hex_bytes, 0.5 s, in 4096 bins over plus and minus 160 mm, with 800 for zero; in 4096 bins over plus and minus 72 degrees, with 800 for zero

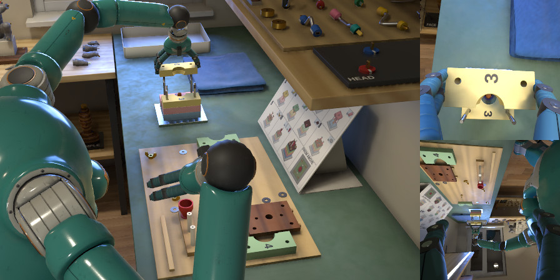R -31 545 753, -24 64 73, -95 1 -31, 126, tips 0 -75 146, 12 74 147, -12 74 147. L -116 704 1653, -8 89 45, 98 -1 19, 125, tips 0 73 146, 12 -69 146, -12 -69 146. Base. Camera 877, 0 52 86, 100 0 0

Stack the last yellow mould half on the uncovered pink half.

8008008008008008000008008008008008008008008008007BA7EF8827E47E87F1202800800800800800800800800800800800800
